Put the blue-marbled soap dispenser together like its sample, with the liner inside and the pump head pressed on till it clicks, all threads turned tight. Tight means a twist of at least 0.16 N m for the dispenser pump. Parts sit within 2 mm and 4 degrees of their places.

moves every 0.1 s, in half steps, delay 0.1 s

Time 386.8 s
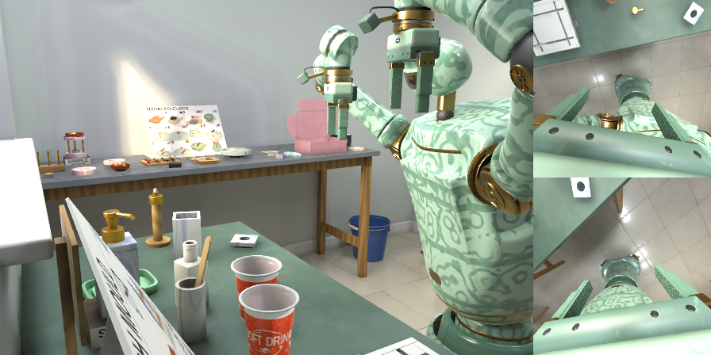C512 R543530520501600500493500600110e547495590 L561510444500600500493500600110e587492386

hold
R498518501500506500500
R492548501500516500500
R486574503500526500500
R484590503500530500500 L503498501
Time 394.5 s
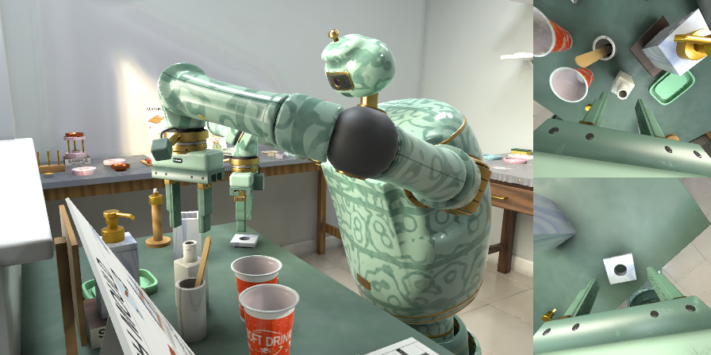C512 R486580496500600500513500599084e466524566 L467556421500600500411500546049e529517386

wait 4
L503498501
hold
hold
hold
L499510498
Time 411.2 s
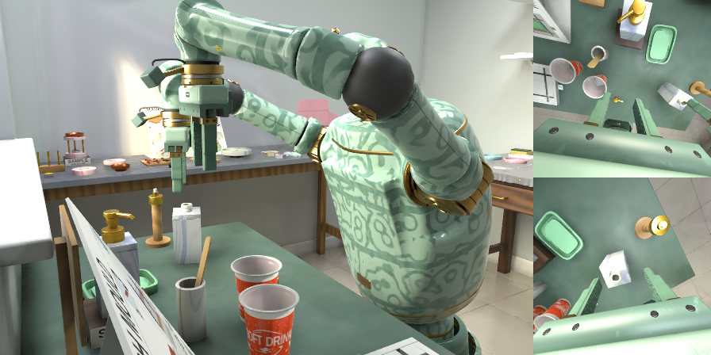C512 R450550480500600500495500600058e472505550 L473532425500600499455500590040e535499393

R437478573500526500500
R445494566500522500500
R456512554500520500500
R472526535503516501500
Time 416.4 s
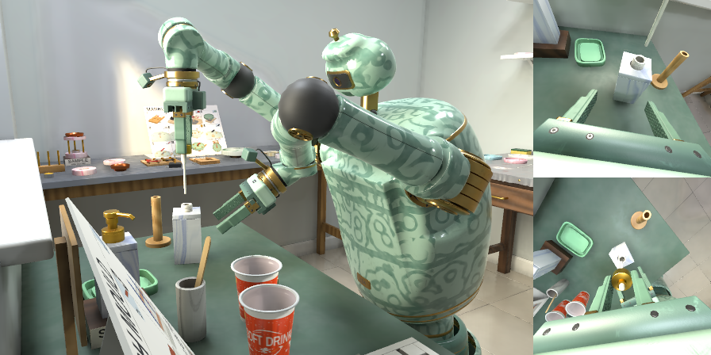C512 R457534473500600501508499600032e479497540 L470573475418555486482500598084e514506421

L484508497e500496511
R503498501 Le501498502
hold
hold
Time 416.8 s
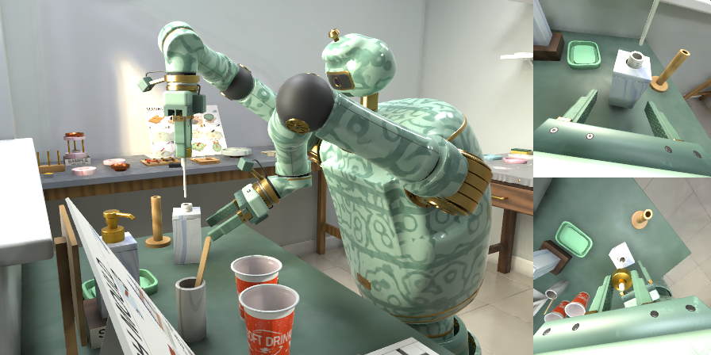C512 R457534473500600501508499600032e479497540 L467575475417553485483500598084e514506423

hold
R503510501499500504500 L485504501e501496508
R505520502499500509500 L469510503e501492515
R505524502 L462516501e497500516
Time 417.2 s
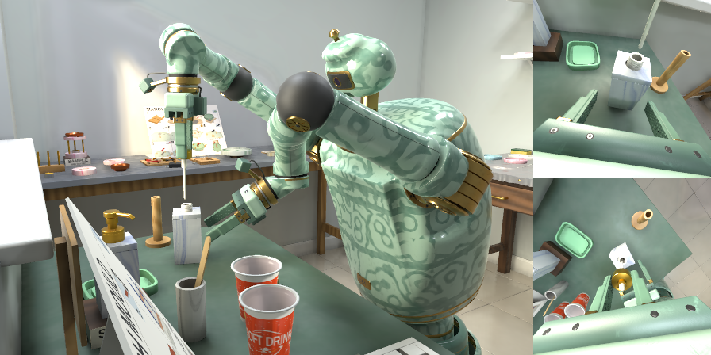C512 R457537473496600500508500600032e478498542 L464577475417553485483500598084e514505424

R503526501501500502500 L461520499500502500500e496502514
R502532499 L462522494
R502538499 L464522494
R500538500 L473518495
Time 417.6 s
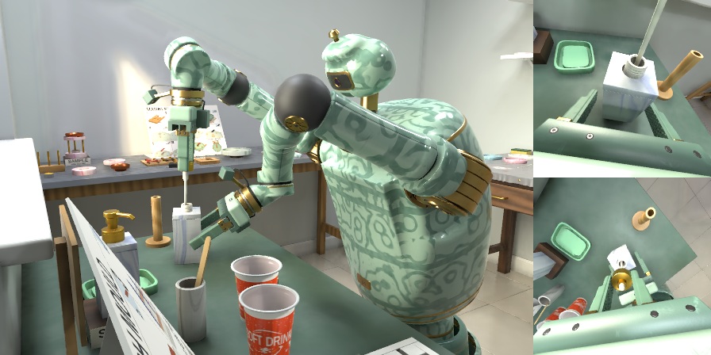C512 R457545473495600501508500600032e475501543 L454582473417553486483500599084e513507426

R503534501 L483510500
R503526501 L494504500
R503516501
hold
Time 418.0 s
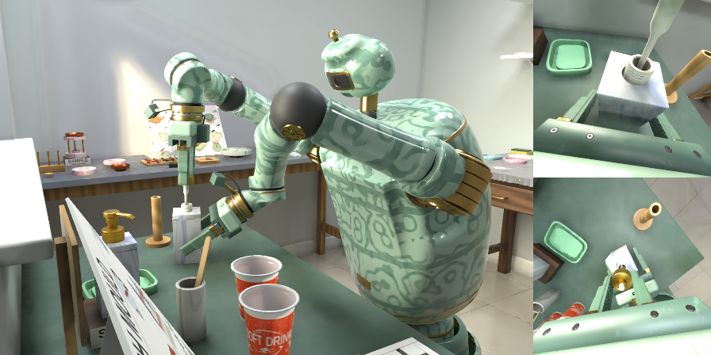C512 R457550473495600501509500600032e473504544 L453583473417553486483500599084e512509425

R502500499
hold
L500498500500500500460
L500498500500500500460
L503498501500500500460
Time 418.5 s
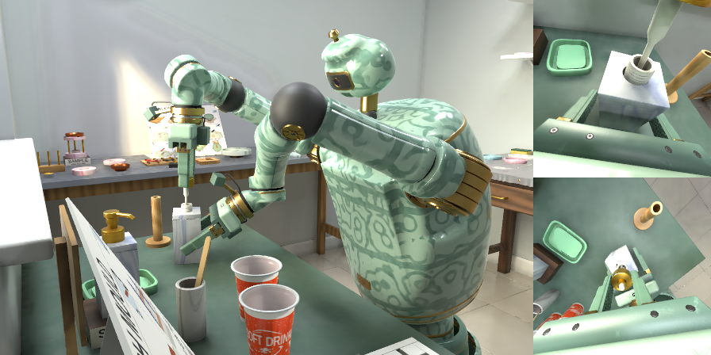C512 R457550473495600501509500600032e473505544 L453583473417553486483500599058e512509425

L503498501500500500490
L503498501500500500490
L503498501501500502490
hold
L503500501500500500500
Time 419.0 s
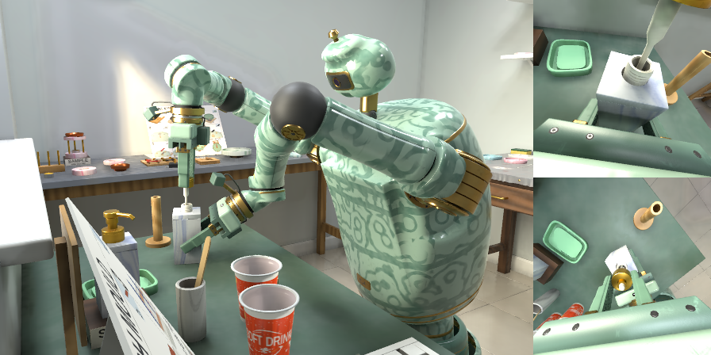C512 R457550473495600501509500600032e473505544 L453583473416553486484500599058e512509426

hold
hold
hold
R503520501501500496500
R503540501499500490500
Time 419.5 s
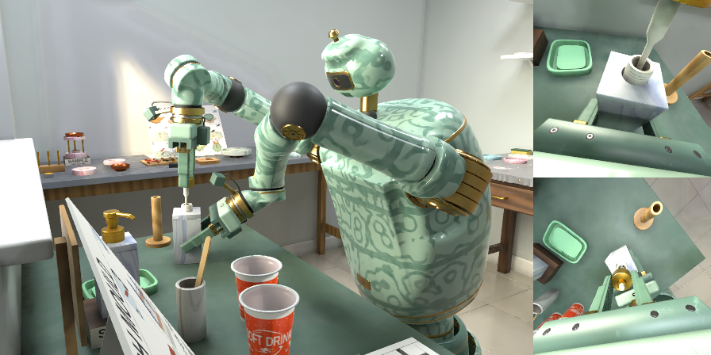C512 R458552473497600501509500600032e472506544 L453583473416553486484500599058e512509426

R500540500e482534504
R500528500
R503520501
R503516501
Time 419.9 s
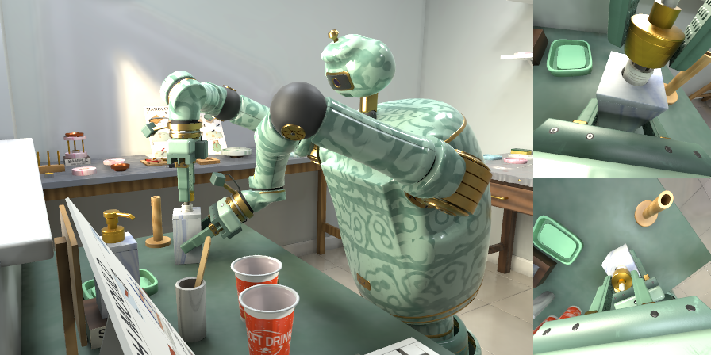C512 R458559473500600500509500600032e470511545 L453583473416553486484500599058e512509426

R500512500
R500510500
R502510499
R503510501500506500500
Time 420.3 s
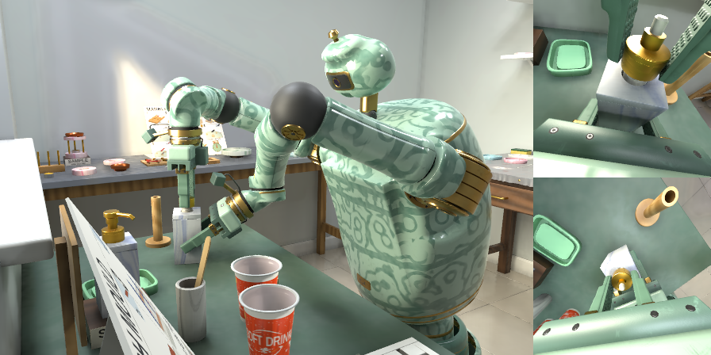C512 R457562473500600500509500600032e469513545 L453583473417553486483500599058e512509425

R502506499500544500500
R502506499500584500500
R502506499500604500500
R500506500500608500500
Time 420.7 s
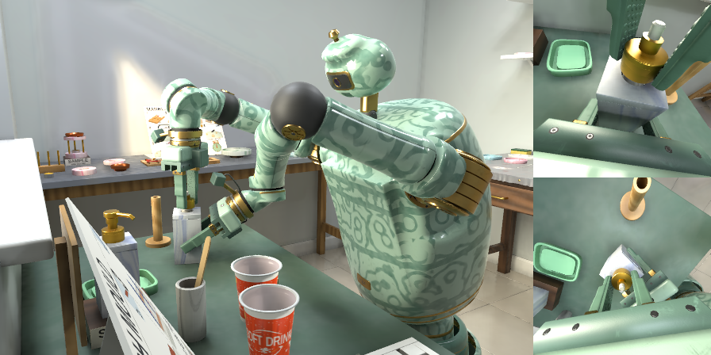C512 R457562473500600500556500583032e469514544 L453583473416553486484500599058e512509425

R500506500500608500500
R500506500498608501500e492520496
R500506500498610501500
R500506500500610500500
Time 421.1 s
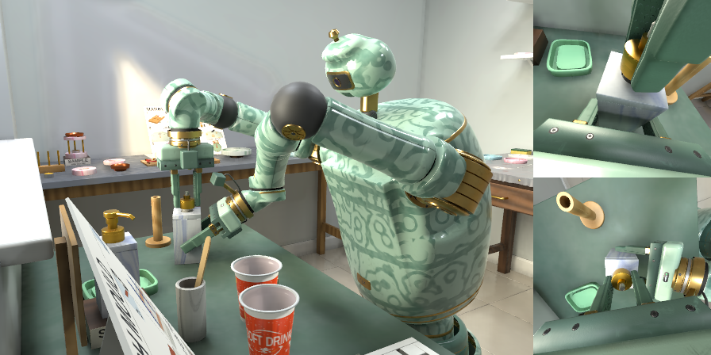C512 R457562473500600500598500518032e468517544 L453583473416553486484500599058e512509426

R500506500500608500500
R500506500501608502500
R501506502501610502500e493524498
R501506502501610502500
